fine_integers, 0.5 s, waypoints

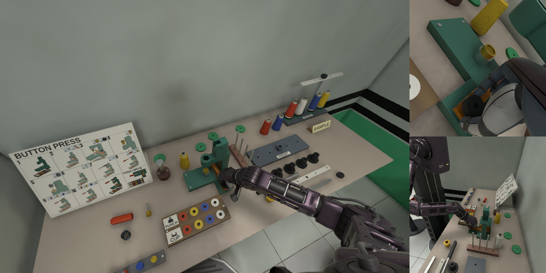R 427 -140 42, -2 -1 -100, 84 54 -2, 19, tips 12 18 104, 13 61 105, 6 38 54, -9 36 47, -18 35 43. Base. Camera 128 -14 701, 66 -9 -74, -14 -99 0
42696,-14046,4196,-14978,-27486,206,1861,1197,1818,10450,1262,6109,10537,570,3769,5354,-850,3564,4732,-1813,3457,4320,0,0,0

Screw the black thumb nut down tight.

42723,-13848,4196,-10573,-29493,277,2349,1297,1418,10450,1262,6409,10537,470,3648,6264,-841,3415,5419,-1807,3275,4804,20,-34,-8
